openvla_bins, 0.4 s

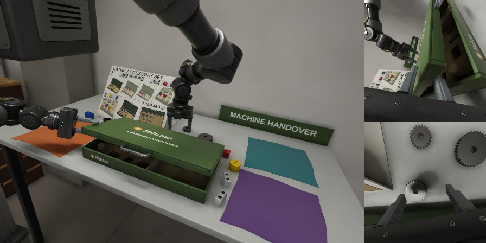R -13 33 936, -4 84 54, 97 17 -19, 83. L -347 23 772, 95 19 23, -23 95 20, 33. Base. Camera 491, 10 -90 -42

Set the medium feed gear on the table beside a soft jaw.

110 136 133 128 128 128 192 128 128 128 128 128 128 76 128 128 128
